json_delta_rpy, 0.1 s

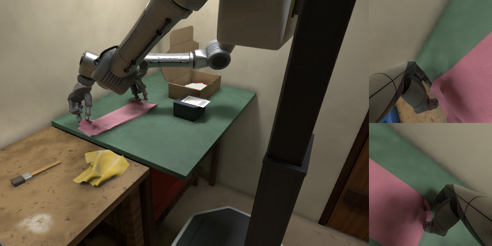R 614 -174 829, -37 -2 -93, 92 -14 -37, 19, tips 14 26 134, 16 76 135, 7 47 79, -11 43 72. L 666 147 845, -37 39 -84, -92 -4 39, 19, tips 14 -26 134, 16 -76 135, 7 -47 80, -11 -43 72. Base. Camera -127 728 1350, 41 -76 -50, -87 -49 3

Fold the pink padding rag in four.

{"right": {"position": {"x": 0.2, "y": 0.4, "z": 1.4}}, "left": {"position": {"x": 0.9, "y": -0.5, "z": 1.3}, "rotation": {"roll": -0.3, "pitch": -0.1, "yaw": 0.0}, "grip": 0.18}}
